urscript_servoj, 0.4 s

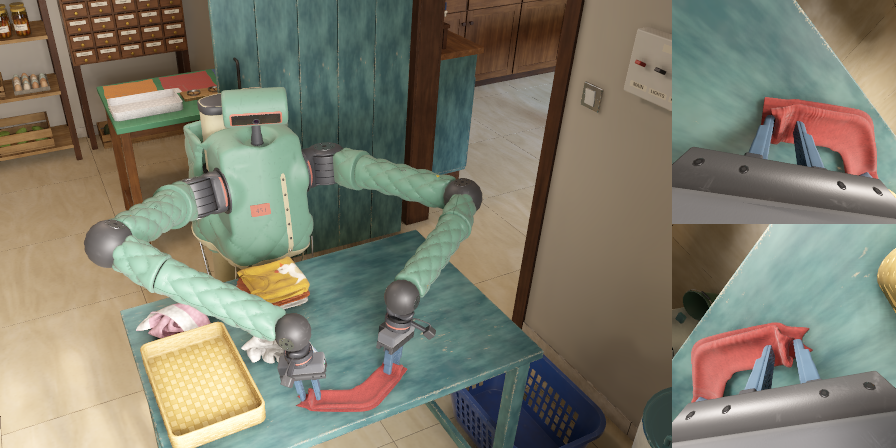R joints 117 40 -125 94 -68 63 76, 866 -227 22, 9 15 -99, -53 -83 -17, 28. L joints 97 26 -97 86 97 -77 -96, 881 4 24, 8 -15 -99, 41 -90 17, 28. Torso joints 448. Base. Camera 1937 -736 1282, -74 40 -54, 48 87 -1
servoj([2.0334, 0.7004, -2.1755, 1.6359, -1.1909, 1.0975, 1.3271]) # right
rq_move(190) # right
servoj([1.7007, 0.4578, -1.6857, 1.5043, 1.6939, -1.3416, -1.6781]) # left
rq_move(189) # left
set_torso([0.448])
set_base([0.000, 0.000, 0.0000])

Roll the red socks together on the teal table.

servoj([2.0451, 0.7328, -2.1789, 1.6600, -1.1972, 1.1042, 1.3207]) # right
rq_move(154) # right
servoj([1.7015, 0.4901, -1.6797, 1.5343, 1.6956, -1.3492, -1.6792]) # left
rq_move(153) # left
set_base([0.000, 0.000, 0.0003])
